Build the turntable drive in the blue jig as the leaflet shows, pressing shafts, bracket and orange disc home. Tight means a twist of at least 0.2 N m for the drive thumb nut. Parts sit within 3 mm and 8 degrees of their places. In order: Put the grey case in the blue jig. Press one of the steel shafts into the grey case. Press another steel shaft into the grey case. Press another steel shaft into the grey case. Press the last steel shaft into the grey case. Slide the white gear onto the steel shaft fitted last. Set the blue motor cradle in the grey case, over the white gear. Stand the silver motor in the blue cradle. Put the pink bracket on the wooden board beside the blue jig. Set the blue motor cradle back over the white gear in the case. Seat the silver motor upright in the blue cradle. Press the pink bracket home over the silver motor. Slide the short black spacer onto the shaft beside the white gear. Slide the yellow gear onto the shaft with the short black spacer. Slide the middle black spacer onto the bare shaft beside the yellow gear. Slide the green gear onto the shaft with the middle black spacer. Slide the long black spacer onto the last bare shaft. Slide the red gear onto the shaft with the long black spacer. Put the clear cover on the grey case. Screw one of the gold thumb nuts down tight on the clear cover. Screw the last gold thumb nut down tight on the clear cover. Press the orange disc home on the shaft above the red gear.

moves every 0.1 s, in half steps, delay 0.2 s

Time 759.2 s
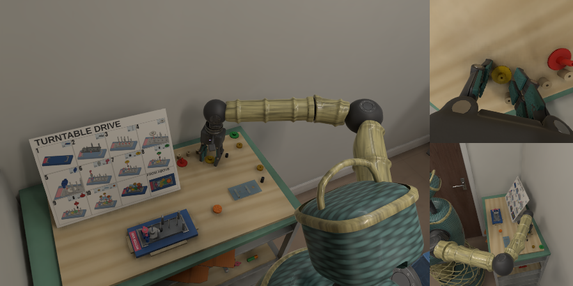C546 R522755481500600500406500535047e639678463

R500500500
hold
hold
R500500500500500500497
hold
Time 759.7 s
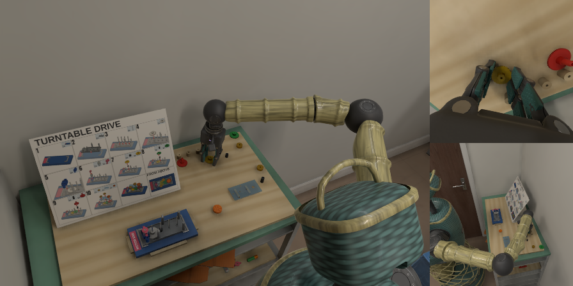C546 R522755481500600500406500535036e639678463

hold
R497476496
R495452488
R482446461500502500500
R469456431498506499500e475472496
R454468407499508497500e461474497
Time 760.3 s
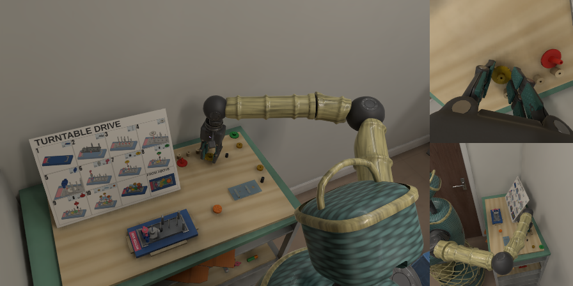C546 R520747478499600500407499536036e638673462

R448474393500508500500e448472495
R448478386500510500500e446472494
R448476386500510500500e438472492
R446478385498510499500e433468489
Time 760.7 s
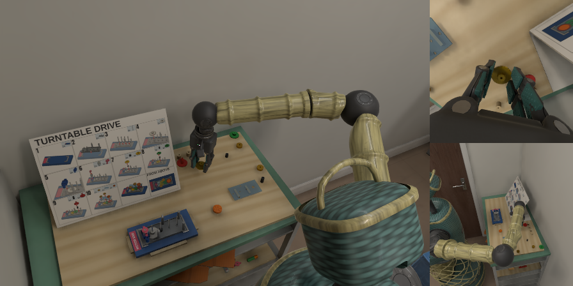C546 R510741456500600501409500542036e628667461

R446478385498510499500e430470487
R447478388500510500500e429470485
R447478388499510502500e424468480
R447478388497510501500e422468476
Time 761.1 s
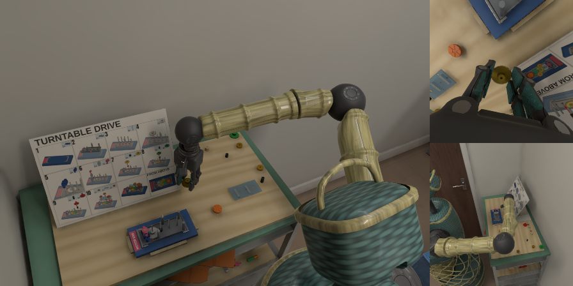C546 R498736432500600501413500548036e613660458

R447476388498508499500e417472474
R447478388500508500500e415470468
R451486397500508500500e421476469
R467508430499506502500
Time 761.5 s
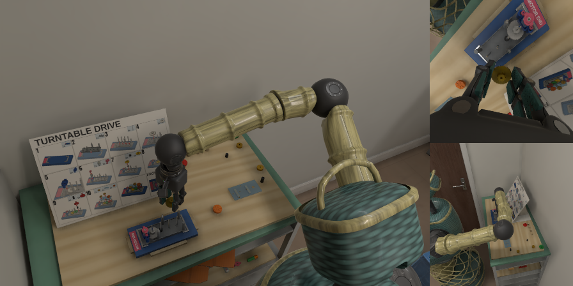C546 R486731408500600501416500554036e595653452

R484528466497504501500
R496526491
hold
hold
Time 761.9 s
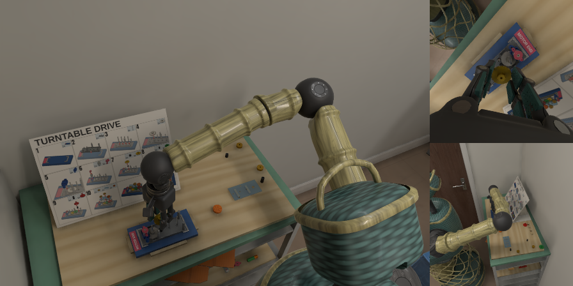C546 R481735398500600500418500557036e587653449

hold
hold
hold
R501500498
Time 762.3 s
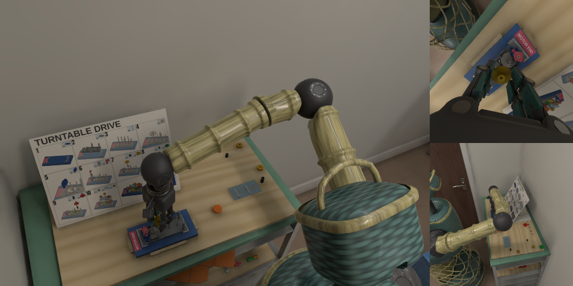C546 R481735398500600500418500557036e587653450

R501502498
R500506500
R500510500
R500510500
R500510500
